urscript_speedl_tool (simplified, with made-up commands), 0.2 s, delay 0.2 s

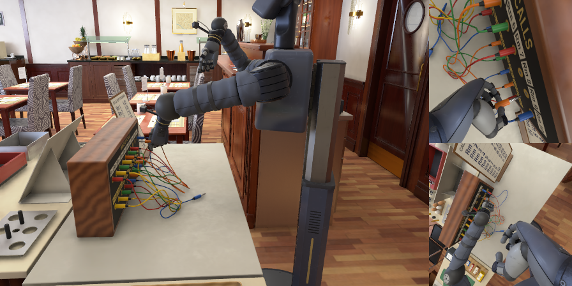R -59 115 1392, -23 41 -88, -21 87 45, 11, tips 17 29 106, 17 66 108, 6 43 74, -10 41 66, -21 39 59. L -293 462 1414, -48 53 70, -5 -81 58, 2, tips 18 -34 106, 19 -57 107, 6 -45 63, -10 -43 56, -22 -42 51. Camera 635, 0 31 95, 100 -1 0

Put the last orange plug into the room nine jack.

right: speedl(in_tool([0.000, 0.000, 0.000, 0.00, 0.00, 0.00]), a=5)
right: rq_move(226)
right: set_thumb([0.000, 0.000, 0.000])
right: set_index([0.000, 0.000, 0.000])
right: set_middle([0.000, 0.000, 0.000])
right: set_ring([0.000, 0.000, 0.000])
right: set_little([0.000, 0.000, 0.000])
left: speedl(in_tool([0.028, 0.001, 0.011, 0.00, 0.00, 0.00]), a=5)
left: rq_move(255)
left: set_thumb([0.000, 0.000, 0.000])
left: set_index([0.000, 0.000, 0.000])
left: set_middle([0.000, 0.000, 0.000])
left: set_ring([0.000, 0.000, 0.000])
left: set_little([0.000, 0.000, 0.000])
